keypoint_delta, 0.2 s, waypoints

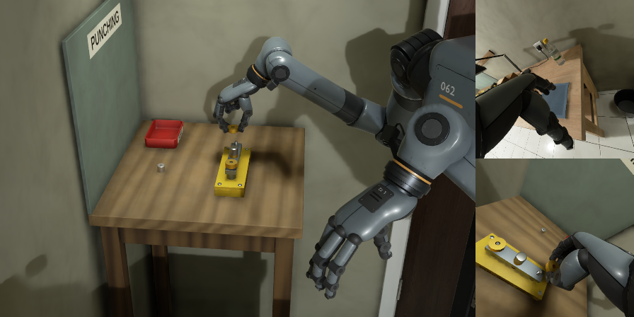R -12 716 1402, -1 100 0, -99 -1 11, 21, tips 18 28 123, 25 66 124, 6 64 124, -14 42 56. L 164 568 680, 0 100 0, 90 0 44, 96, tips 17 13 122, 29 -106 123, 6 -107 125, -18 -107 121. Base. Camera 822, 0 50 87, 100 0 0

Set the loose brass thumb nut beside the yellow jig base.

R478499533483500502516500499t504532487i498482494m500486494r500501501 L500500500
